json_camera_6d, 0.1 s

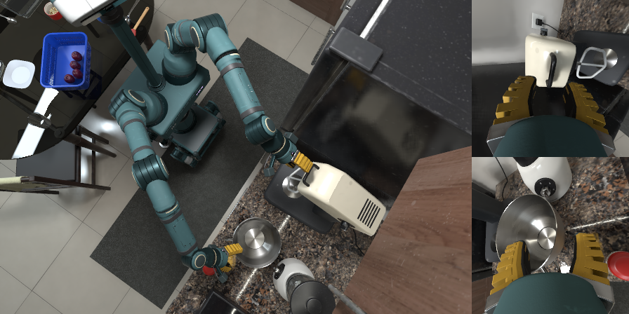R -9 398 1118, 70 24 68, -49 84 22, 64. L 203 24 905, 68 50 53, -52 -18 84, 43. Camera 1351, 0 -17 -99
{"right": {"position": [-0.009, 0.398, 1.118], "rotation": [0.516, 0.488, -0.704, -0.495, 0.841, 0.220], "gripper": 0.064}, "left": {"position": [0.203, 0.024, 0.905], "rotation": [-0.516, 0.845, -0.141, -0.517, -0.176, 0.838], "gripper": 0.043}}

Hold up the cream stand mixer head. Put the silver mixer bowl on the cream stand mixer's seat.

{"right": {"position": [0.009, 0.414, 1.141], "rotation": [0.515, 0.487, -0.705, -0.495, 0.841, 0.219], "gripper": 0.061}, "left": {"position": [0.222, 0.039, 0.920], "rotation": [-0.509, 0.849, -0.143, -0.518, -0.170, 0.838], "gripper": 0.037}}
